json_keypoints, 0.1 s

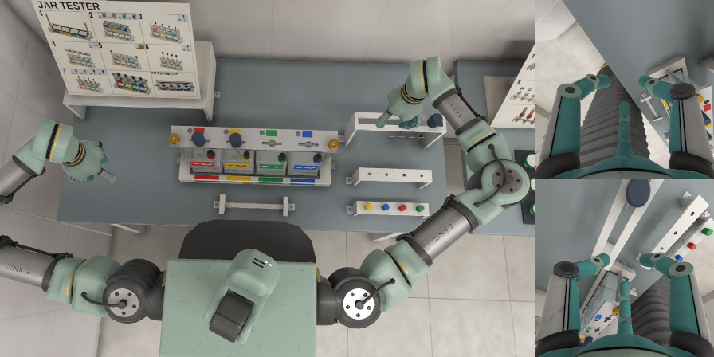R 518 -387 259, -1 1 -100, -100 0 1, 49, tips 0 -32 147, 28 16 146, -28 16 147. L 330 392 300, 0 -1 -100, 100 -2 0, 47, tips 0 31 147, 27 -16 147, -27 -16 147. Base. Camera 80 -44 1283, 24 0 -97, 3 -100 0
{"right": {"points": [518.8, -388.9, 379.5, 552.0, -387.1, 259.1, 483.2, -387.3, 259.9], "thumb": [0.0, -32.3, 146.9], "index": [28.0, 16.3, 146.4], "middle": [-28.1, 16.5, 146.9]}, "left": {"points": [329.4, 392.8, 420.4, 363.1, 391.4, 300.5, 296.4, 392.5, 300.3], "thumb": [0.0, 31.3, 146.8], "index": [27.4, -15.8, 146.8], "middle": [-27.0, -15.8, 146.6]}, "base": [0.0, 0.0, 0.000]}

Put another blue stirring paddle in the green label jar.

{"right": {"points": [544.3, -458.4, 360.1, 578.5, -457.8, 240.0, 509.4, -457.6, 240.2], "thumb": [0.0, -32.4, 146.9], "index": [27.5, 15.7, 146.4], "middle": [-28.5, 17.0, 146.1]}, "left": {"points": [329.7, 392.7, 420.4, 363.6, 391.3, 300.4, 296.4, 392.4, 300.3], "index": [26.9, -16.3, 146.9], "middle": [-27.3, -15.9, 146.7]}, "base": [0.0, -0.1, 0.000]}
